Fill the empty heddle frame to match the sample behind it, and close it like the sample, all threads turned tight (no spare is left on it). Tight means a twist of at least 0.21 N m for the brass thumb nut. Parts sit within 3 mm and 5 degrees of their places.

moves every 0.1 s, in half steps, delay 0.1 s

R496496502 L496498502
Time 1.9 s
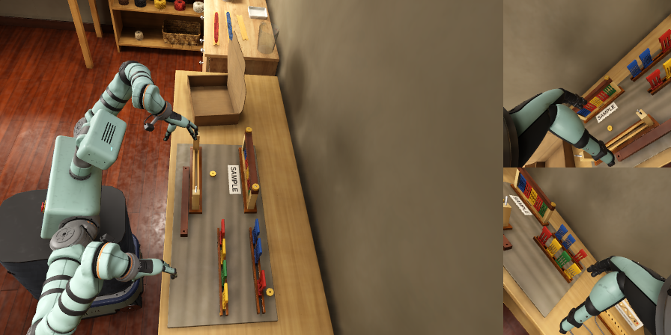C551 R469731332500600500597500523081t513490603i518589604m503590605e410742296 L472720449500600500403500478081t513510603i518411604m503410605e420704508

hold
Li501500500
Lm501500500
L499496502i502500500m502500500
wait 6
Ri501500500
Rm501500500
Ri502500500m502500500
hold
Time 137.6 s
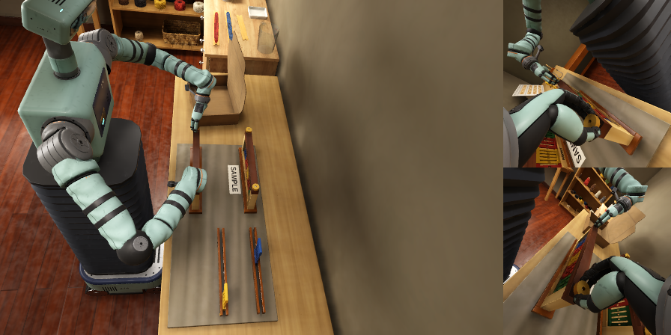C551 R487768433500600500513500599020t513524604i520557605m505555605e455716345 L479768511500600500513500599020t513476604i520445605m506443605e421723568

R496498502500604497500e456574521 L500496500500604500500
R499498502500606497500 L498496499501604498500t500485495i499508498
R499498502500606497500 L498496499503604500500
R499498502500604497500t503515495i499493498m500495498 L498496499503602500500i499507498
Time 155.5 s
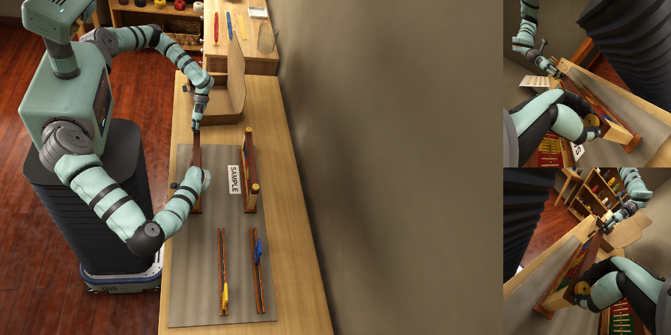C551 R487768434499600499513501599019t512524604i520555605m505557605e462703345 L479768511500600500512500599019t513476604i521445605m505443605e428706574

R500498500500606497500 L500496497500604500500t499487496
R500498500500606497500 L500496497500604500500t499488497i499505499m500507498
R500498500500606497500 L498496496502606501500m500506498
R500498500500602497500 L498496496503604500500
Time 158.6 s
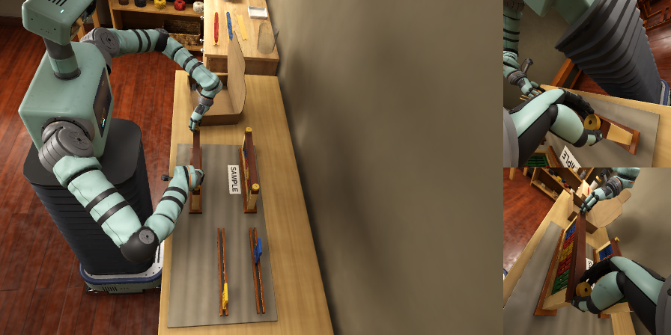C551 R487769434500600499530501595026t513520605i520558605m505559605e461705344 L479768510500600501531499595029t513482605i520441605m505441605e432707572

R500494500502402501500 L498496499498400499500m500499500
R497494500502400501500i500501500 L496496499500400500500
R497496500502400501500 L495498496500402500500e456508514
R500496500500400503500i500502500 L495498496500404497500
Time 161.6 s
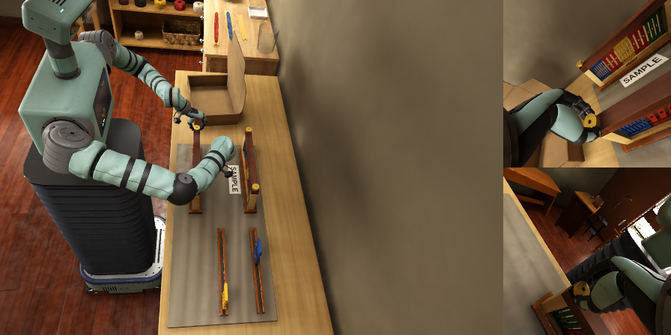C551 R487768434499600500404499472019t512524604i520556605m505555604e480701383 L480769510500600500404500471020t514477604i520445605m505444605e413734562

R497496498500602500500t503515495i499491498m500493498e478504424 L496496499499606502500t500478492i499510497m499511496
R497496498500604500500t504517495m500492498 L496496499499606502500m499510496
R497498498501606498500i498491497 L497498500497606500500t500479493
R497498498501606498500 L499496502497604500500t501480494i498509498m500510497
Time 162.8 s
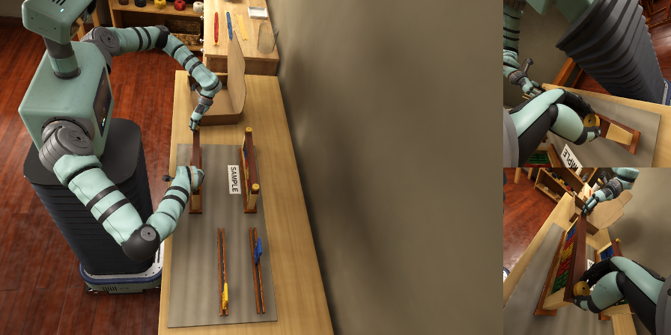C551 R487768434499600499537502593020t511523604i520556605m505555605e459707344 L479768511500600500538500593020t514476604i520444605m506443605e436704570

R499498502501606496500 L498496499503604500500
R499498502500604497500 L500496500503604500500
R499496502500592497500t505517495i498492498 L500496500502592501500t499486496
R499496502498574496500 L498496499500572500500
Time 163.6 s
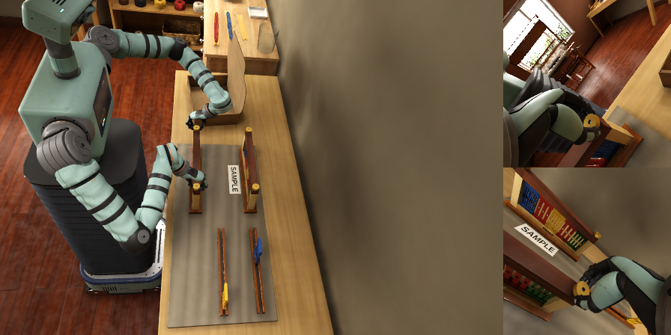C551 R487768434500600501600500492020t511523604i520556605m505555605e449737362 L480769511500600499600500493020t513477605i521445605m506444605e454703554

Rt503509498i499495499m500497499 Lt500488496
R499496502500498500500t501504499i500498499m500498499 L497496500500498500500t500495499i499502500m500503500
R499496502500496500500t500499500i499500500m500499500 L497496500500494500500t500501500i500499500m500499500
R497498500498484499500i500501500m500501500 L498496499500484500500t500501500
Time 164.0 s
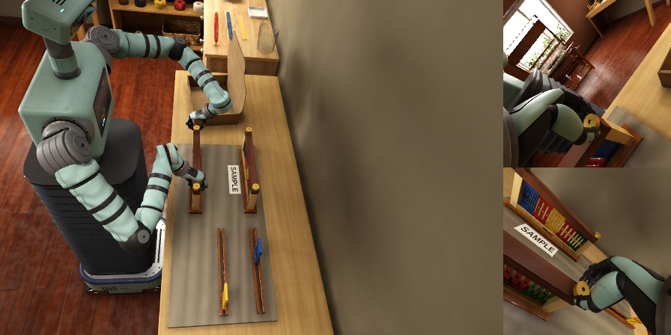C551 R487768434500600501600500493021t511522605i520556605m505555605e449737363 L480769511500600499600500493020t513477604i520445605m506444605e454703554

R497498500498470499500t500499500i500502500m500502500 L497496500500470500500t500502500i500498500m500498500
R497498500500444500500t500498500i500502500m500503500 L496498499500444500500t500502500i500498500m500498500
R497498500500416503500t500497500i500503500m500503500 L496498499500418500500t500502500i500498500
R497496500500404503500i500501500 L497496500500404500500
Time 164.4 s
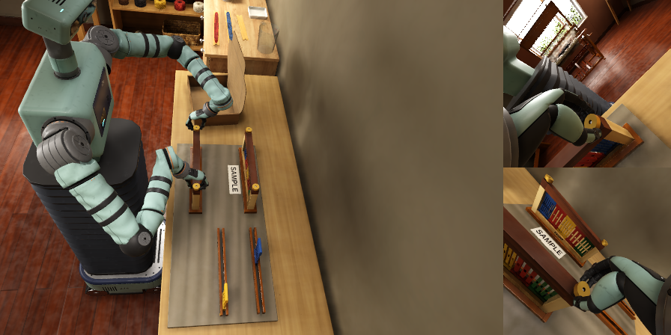C551 R487769434501600500598499518025t511521605i520558605m504558606e452730356 L480768510500600500598500519025t513479605i521443605m506441605e451703557

R497496498502402501500e523410447 L497498500500402500500m500500499
R496496499502400501500t501500500m501501500 L497498500500402500500
R497496500502400501500 L497498500498402499500t500501500
R500496497502402501500 L497498500498402499500m500500501
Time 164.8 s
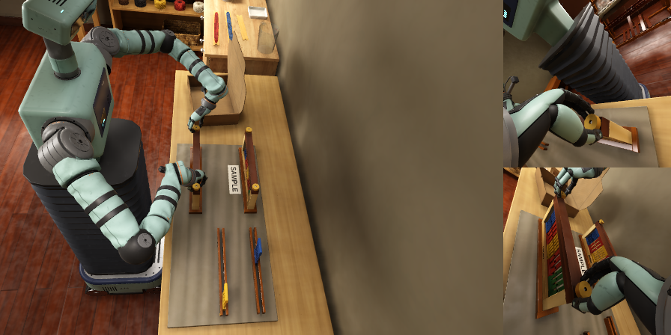C551 R487769434500600499559501580029t512519605i520560605m505560606e458711344 L480768510500600501560499580027t513481605i521441605m506441605e440705567

R501496496502406501500 L499498502498404499500
R504496498502406501500 L497498500498406499500i499499500
R500494500502402501500 L497498500500404500500
R497494500502400501500 L496498499501402498500
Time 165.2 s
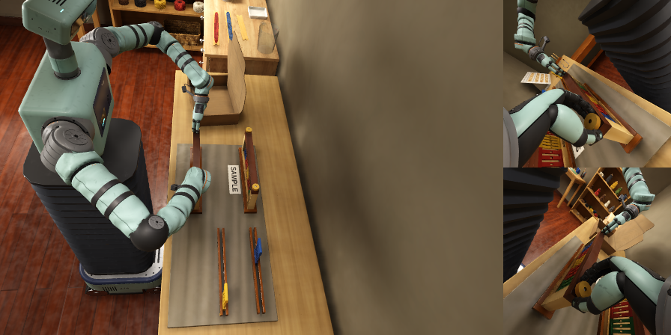C551 R487769433500600499490501600029t512519605i520560605m505560606e467697348 L480769511500600501489499599028t513481605i520441605m506441606e426703577

R497496500502400501500 L495498496500402497500
R497496500500400500500 L496496495498402499500
R500496500500400500500 L498496496498402499500
R500498500497402500500 L498496499500400497500
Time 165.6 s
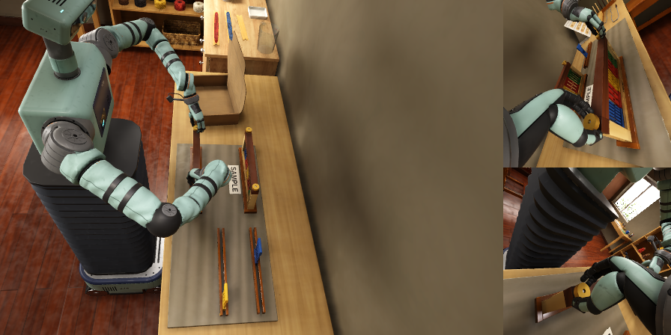C551 R487768434500600501424499565029t512519605i520560605m505560606e473701361 L479769510498600501424498565029t513481605i520440605m506441606e417704579

R498498499498402499500 L500496500502400497500e486594459
R498498499498400499500 L500496500502400497500
R500498497498400499500 L500496497501400498500
R500498497498412499500 L498496496501412498500
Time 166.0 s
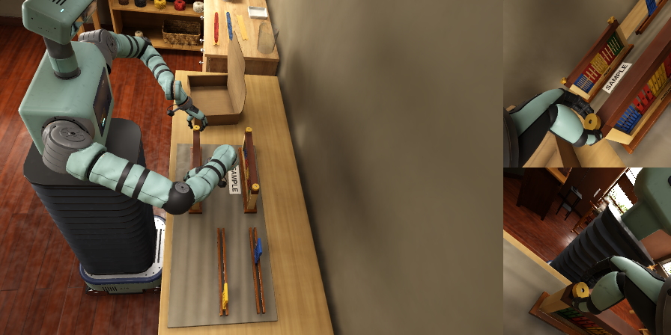C551 R487768434499600501400499495029t512519605i520560605m505560606e479700378 L480769510499600499400499495029t513481605i520440605m506441606e414723571

R500498497497428498500 L497496498504428498500
R498498499498454496500 L497496498506454499500
R498498499500482497500 L497498498503482500500
R498498499500496500500
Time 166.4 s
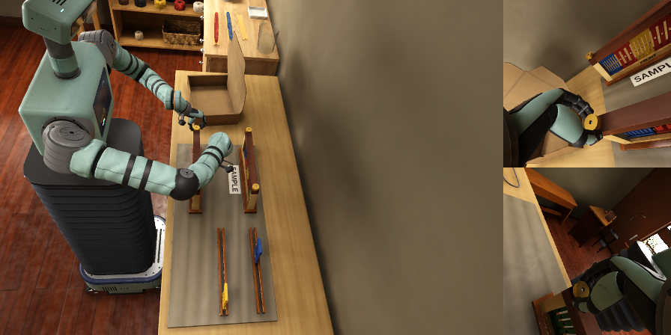C551 R487768434500600500417500445029t512519605i520560605m505560606e481699387 L480768510500600499417500444029t513481605i520440605m506441606e414740555

hold
Rt500502500i500499500m500498500 Lt500498500m500502500
Rt500506500i500495500m500494500 Lt500494500i500504500m500505500
R498496499500502500500 L500496497500502500500m500505500
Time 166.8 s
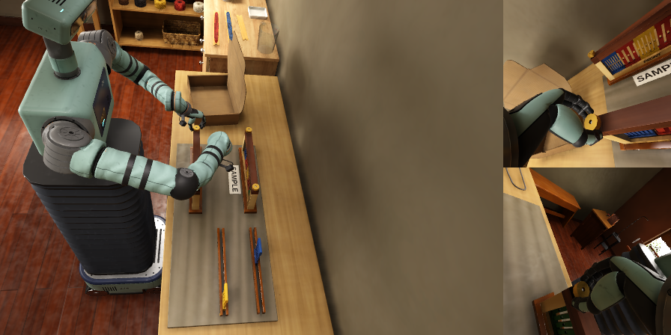C551 R487769434500600500418500443028t512519605i520559605m505560606e481699387 L480769510500600500418500443028t513481605i520440605m506441606e414741554

R497496498500508500500t500501500i500499500m500499500 L500496497500508500500t500500499i500504500
R497498498500514500500t501509497i500498499m500497498 L498496499500514500500t501493498m500504498
R498498499500534500500t502517495i499494498m500493497 L498496499500534500500t502483495i499506498m499508496
R497498498500558500500t503520493i499492497m499491496 L498496499500558500500t503474492i499509497m499511495
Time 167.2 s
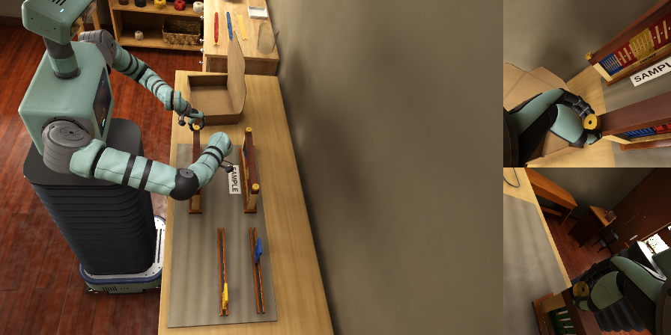C551 R487768434499600500415499448022t512521605i520556605m505556605e480699387 L480768510500600500415500448023t513480604i520444605m506445606e415739556

R497496498500578500500t503520493i499491497m499491496 L497498498500578500500t502475491i499510496m499511495e502408582
R495496496500594500500t503520493 L497496498500594500500i499510497m500511496
R495496496500604500500t503521492i498489497m500491496e481504427 L497496498500604500500t501478492
R495496496500606500500t503521493i498490497m500491497 L497496498500606500500m500510496
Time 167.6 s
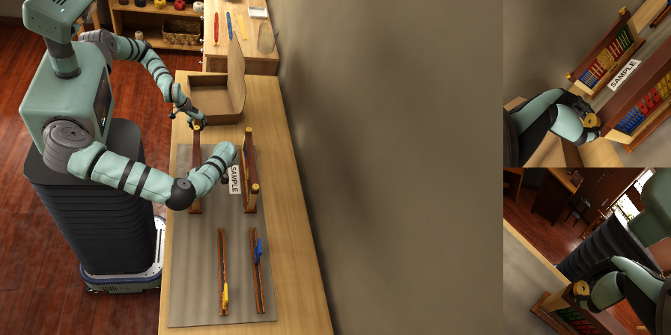C551 R487769434499600499400499493019t512524604i520556605m505555604e479701377 L480769510499600500400499492019t513477604i520444605m505446605e414721572

R497496498501602498500t503520493 L497498498499604502500t501480493i499509497m500509496
R497496498501598498500 L498498499497598500500t500481494i499508498m500509497
R498496499502596501500t502519494m500492497 L500496500497594500500t500482494i499507498m500508497
R498498499502594501500t502518495i499491498 L502496501500594500500t500483495
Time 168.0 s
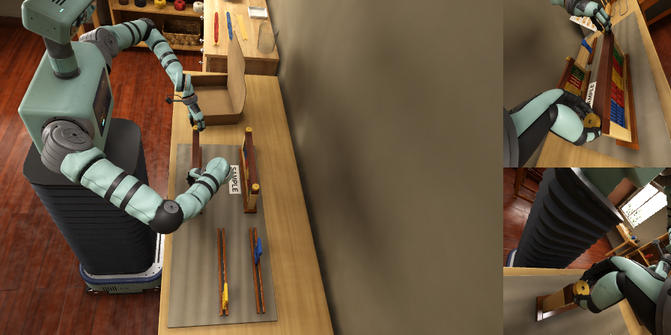C551 R487769434500600499431501573019t513524604i520556605m505554605e472701359 L479769510500600501431499573019t513477604i520445605m505446605e419701580

R498498499501594498500t502517495m500493498e474474449 L500496500500594500500t500484495m500507497
R498498499500592497500t503516495i499492498 L498496499499594502500
R494498501500590500500t503515495m499494498e473504469 L497496500499594502500m500508497
R493498502500592500500t502514496i498493498e456556471 L497496500500596500500
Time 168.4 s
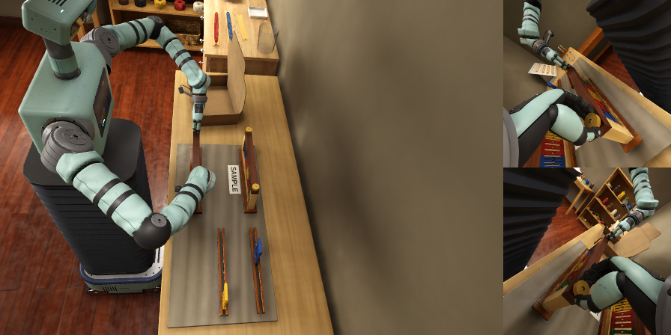C551 R488769433500600499497501600019t512524604i520556605m506555605e467696348 L480769510500600501495499600020t513477604i520444605m505445605e429698576

R496500502500598500500t502514496m500495498 L498496499500598500500
R500498500501602498500t503515496 L498496499500602500500
R500498500500606497500 L498496499500604500500
R500498503500608497500 L498498499503604500500
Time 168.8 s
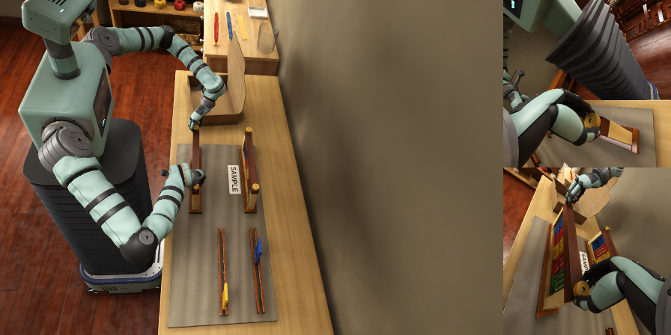C551 R487769434498600500557501582020t511523604i520555605m505554605e458710344 L480769510500600499557500582020t513476604i520444605m506445605e442702567

R500498503500604497500t503516495m500494498 L499496502503602500500
R499496502497588498500 L497496500501590498500
R497496500497570498500 L497496500501572498500
R499496502497542498500 L497496500503542500500t500486496i499507498
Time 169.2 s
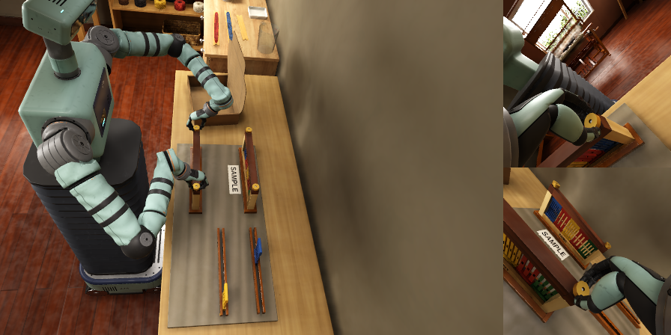C551 R487769434499600501599501511020t511523604i519555605m506555605e453730357 L480769510500600499599500511020t513477604i520444605m506445605e453702556

Lt500487497m500507498
R497496500 L497496500t500488497i499505499m500506498
Lt500486496i499506499
Lt500488497i499504499m500505498
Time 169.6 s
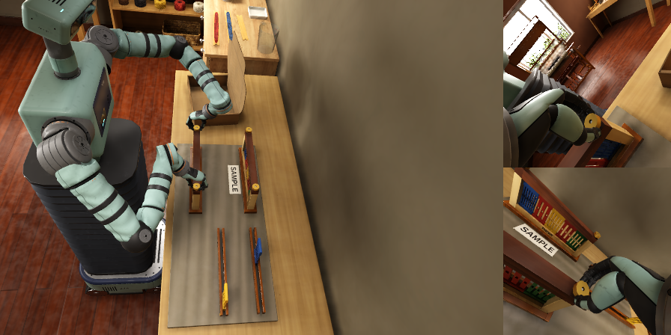C551 R487769434500600501600500492020t511523604i519556605m506555605e450735362 L480769510500600500600500492020t512478604i520445605m506445605e455701553

Lt500489497
Rt504516495i499492498 L496496502
hold
L498496503t500488497
Lt500486497i500505499m499506498
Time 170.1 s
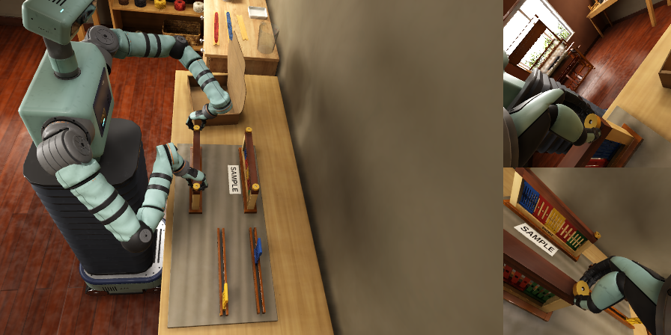C551 R487769434500600500600500492020t512523604i520556605m506555605e450735362 L480769510500600500600500493021t512478604i519444605m506445605e455701553

Lt501484495i499506498m499507497
Li499507498
Rt502509498i500496499m500497499 Lt501491498i500504499m500504499
R499496502500498500500t500501500i500499500m500499500 L496496502500498500500t500499500i501500500m501500500
R499496502500490500500t500499500i500501500m500501500 L496496502500490500500t500501500i500499500m501499500
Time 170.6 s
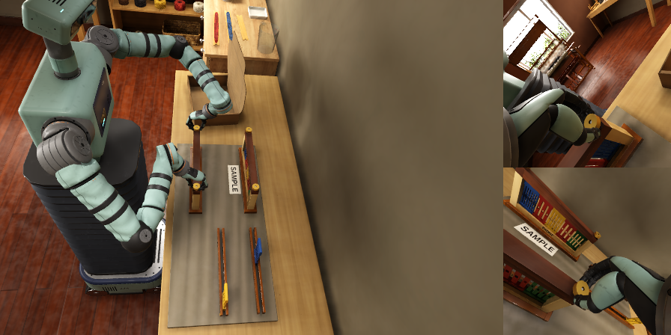C551 R487769434500600500600500493020t512523604i520556605m506555605e450735362 L480769511500600500600500493020t512478604i520445605m505445605e455701553

R497498500500476500500t500499500i500502500m500502500 L496496502500476500500t500501500i500498500m500498500
R497498500500454500500t500499500i500503500m500503500 L499496502500454500500t500502500i499497500m500498500
R497498500500428500500t500498500e525424436 L497498500498428499500m500498500
R497498500502410501500m500502500 L497498500498410499500i500499500
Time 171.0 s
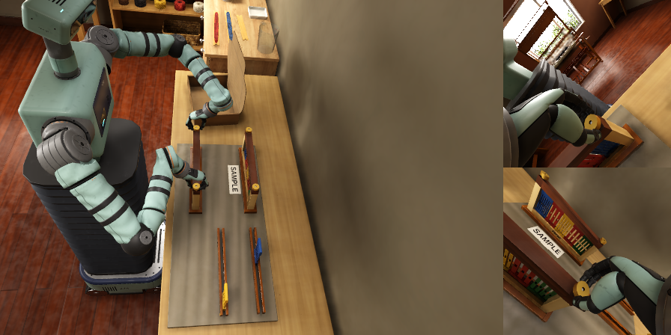C551 R487769434500600500599500513024t512521605i520558605m506557605e453730357 L480768511500600500599500513025t511480605i520443605m505443606e453701556

R496496499500402503500 L497498500500402500500
R496496499500400503500 L497498500500400500500m500499500
R497498498502398501500 L497498500498400499500t501500500
R497496498502402501500 L496498499498404499500
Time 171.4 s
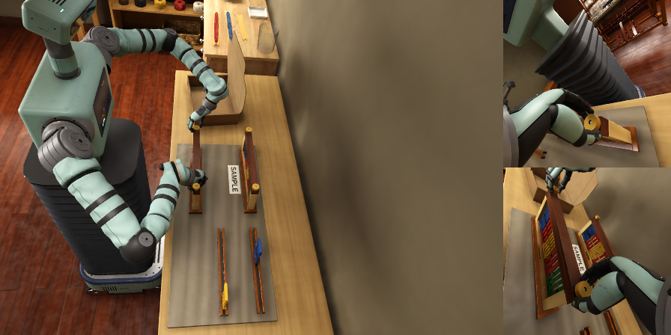C551 R487769434500600499566501575028t512519605i520559605m506559605e458711345 L480769511500600501565499576027t511481605i520441605m505441606e442702567

R500496497502408501500 L497498500498408499500i500499501
R501496498502410501500 L497498500498408499500
R503494500502406501500 L497496500500406500500i500499500
R500494500502402501500 L496498499500404500500
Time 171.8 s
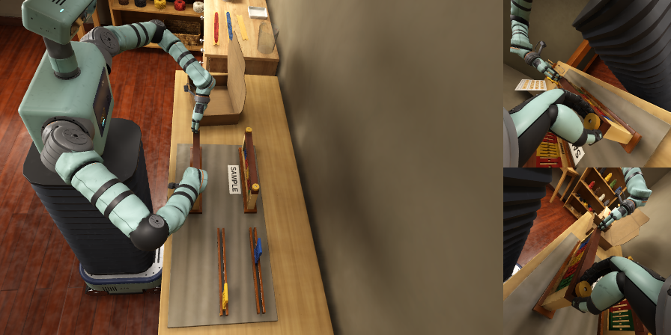C551 R487769433501600499508501600028t512519605i520559605m506560605e467695348 L480769511500600501507499600028t512481605i520441606m505441606e428700576

R497494500502402501500 L495498496498404499500
R497496500502404501500 L496496495498406499500e455536508
R497498500500404500500 L498496496500406497500i500501500m500501499
R497498500499402502500 L498498499500402497500
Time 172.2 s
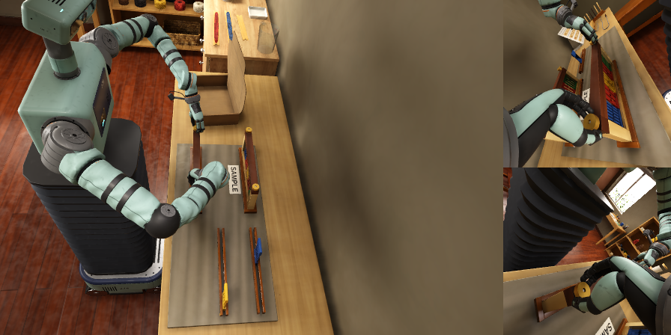C551 R487769433500600501432500573028t512519605i520559605m506559605e473699359 L479769510498600501432499573029t512481605i520440605m505440606e419700580

R498496499497400500500 L500496500500400497500
R500498500498400499500 L500496500502398497500
R498498499498402499500 L501496498504400498500
R500498497498406499500 L500496497501404498500
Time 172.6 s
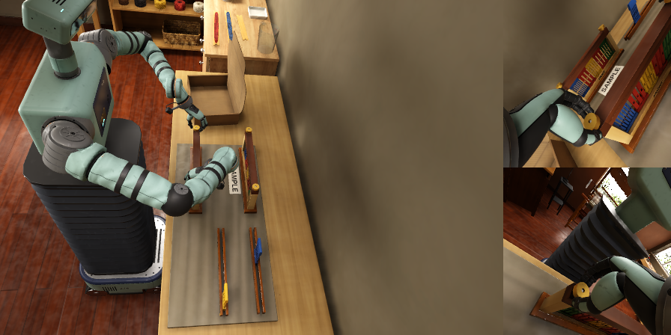C551 R487769434499600501400499506028t512519605i520559605m506559605e479700376 L479769511499600499400499506028t512481605i520441605m505441605e414719574

R500498497498418499500 L497496498503418500500
R498498499500436497500 L497496498503436500500
R497498498500464497500 L498496496503466500500
L497498498503490500500
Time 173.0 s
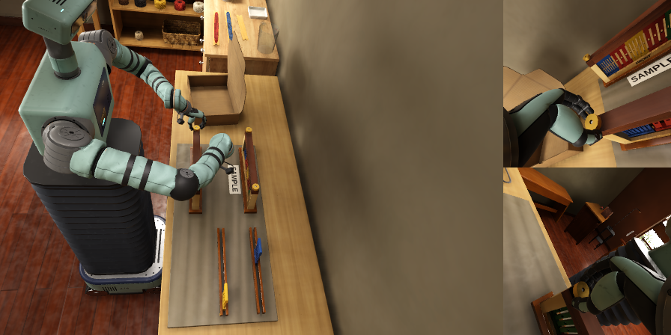C551 R487769434499600500415499447028t512519605i520559605m506559605e481699387 L480768511500600499415499447028t512481605i520441605m505441605e415737558

hold
hold
hold
hold
L498496496
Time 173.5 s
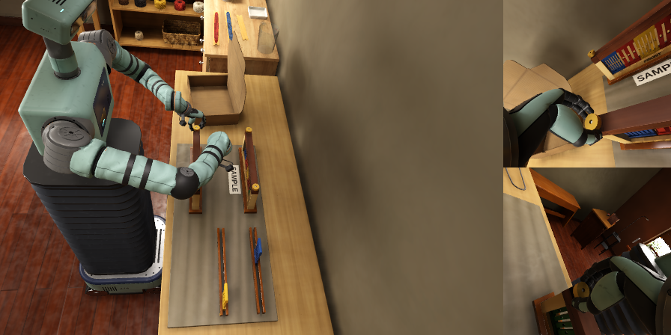C551 R487769434500600500418500443028t512519605i520559605m506559605e481699387 L480769511500600500418500443028t512481605i520441605m505441605e415739555

L499496494
R498498499
L498498499
hold
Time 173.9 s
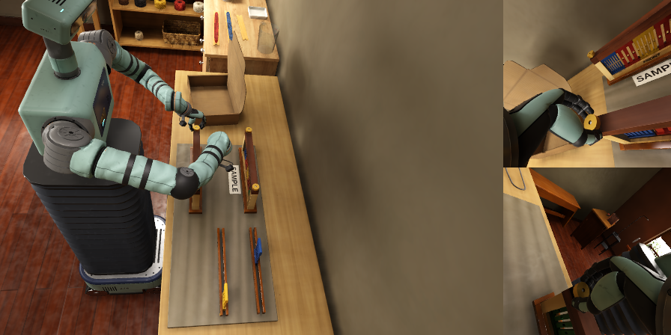C551 R488769434500600500418500443028t512519605i520559605m506559605e481699387 L480769510500600500418500443028t512481605i520441605m505441605e416740555

Rt500502500m500499500 Lt500499500
Rt500506500i500495500m500495500 Lt500494500i500505500m500504500
R498498499500502500500m500495500
R497498498500506500500t500501500i500498500m500498500 L498496499500506500500t500498500m500504500
R497496498500512500500t501508498i499498499m500497498 L498496499500514500500t501492498i500502499m500502499e507478523
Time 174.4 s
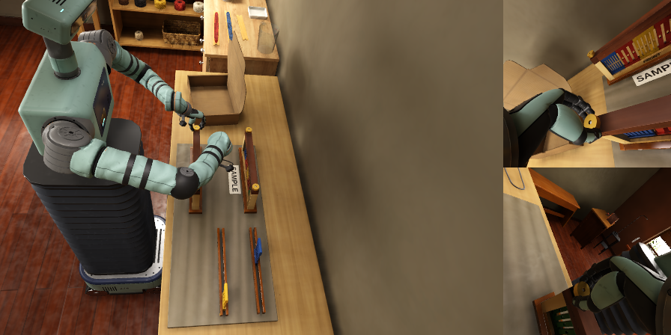C551 R488769434500600500417500444023t512521605i520556605m506556606e481699387 L480769510500600500418500443023t512479605i520444605m505443605e415740555

R498498499500532500500t502517495i499495498m499494497 L497498498500532500500t502481494i499507498m500507497
R497498498500556500500t502522493i499492497m499492496e498498476 L497498498500556500500t503475491i498511497m499510496
R497496498500574500500t502518494i499494498m499493497 L498496499500576500500t502478492i498510497m499509496
R497496498500588500500t502515496 L498496499500588500500i498511497m500510497
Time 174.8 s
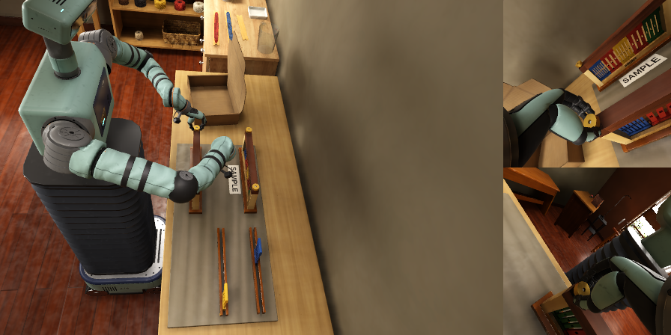C551 R488769434500600499404500473020t512523604i520555605m505556605e480698384 L480769510500600500404500473020t513476604i520444605m505444605e416731564

R494496498500596500500t502517495i499493498m500492497 L498496499500596500500t501480493i499511497
R496496499500596500500 L496496499499598502500m501508497
R497496498502596501500m500492498 L496498499499598502500t501480493i499509497
R497496498501596498500t501516496i499494499m500493498e469496426 L497498498497598500500t501482494m500507497
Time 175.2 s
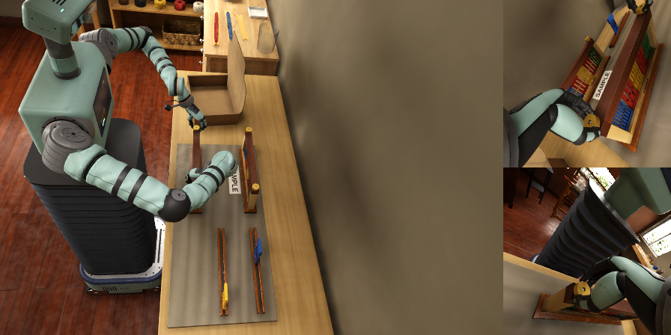C551 R487769434500600499410500544020t513523604i520555605m505556605e477700370 L479769510499600501410499544020t513477604i520445605m505444605e415711577

R498498499501594498500t501516495m500492497 L498496499497594500500t501483495i498508498m500507498
R498498499501592498500t502517495i499492498m500491497 L500496503500592500500t502483495i499507498
R497498500500592500500t501513497i499494499m500493498 L502496501500592500500
R498500499500594500500t502514496i499494498 L500496500500596500500t501484495
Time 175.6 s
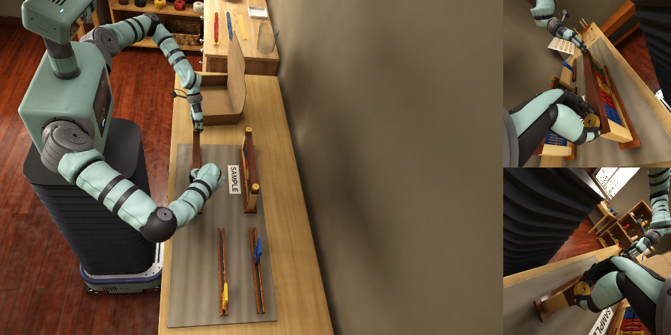C551 R487769433500600499455501589020t512523604i520555605m505556605e470698354 L479769511500600501454499589020t512476604i520444605m505443605e423696579

R497500500500594500500t502515495m499492497e480484467 L498496499498596499500
R494498501501590498500e468528470 L497496498499592502500t500485496
R496498499501588498500 L497496498502592501500
R500500500501592498500t504517495m500492497 L500496497501594498500
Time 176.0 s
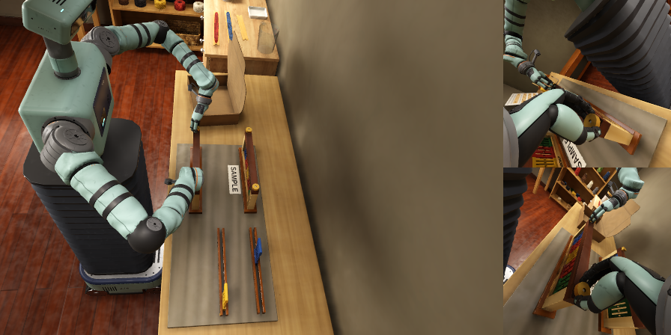C551 R487769434499600500532501595020t511523604i520555605m505556605e464698346 L480769511500600500531500595020t513476604i521444605m505444605e433700573

R500498500500598497500t504518494i499493498m500491496 L500496497500596500500t500486496
R500498500500598497500t504519494m500490496 L497496498502598501500m500506498
R502498501500594497500i499492498 L497496498503596500500i498507498
R500496500498588499500 L497496498501588498500t499486496
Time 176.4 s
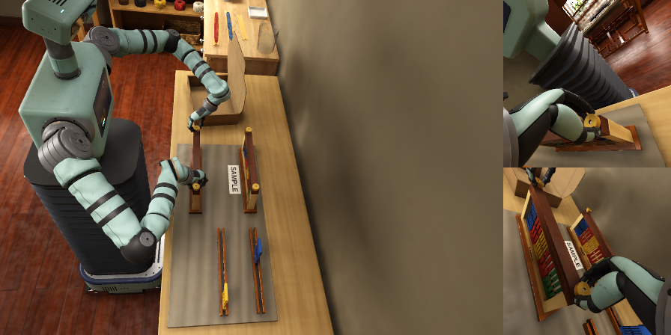C551 R487769434499600501587500550019t512523604i520555605m505556605e457715347 L480769510500600499587501550020t513477605i521444605m505444605e446701563

R500496500497576498500 L497496498501576498500
R500496500497562498500 L497496498503564500500
R497496500497546498500 L497496498503548500500
R498496499498524499500t504518494i499494498m500491497 L497498498503524500500
